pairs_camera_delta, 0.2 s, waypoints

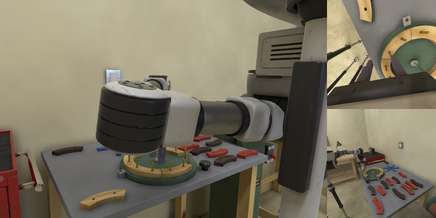R -21 152 688, -2 99 16, -49 -15 86, 50. Base. Camera 351, 3 -99 -15

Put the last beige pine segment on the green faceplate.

position x=-53 y=+2 z=-36 rotation rx=-0.3 ry=-1.5 rz=+0.1 | base forward=+0 left=+0 turn_left=+0.0
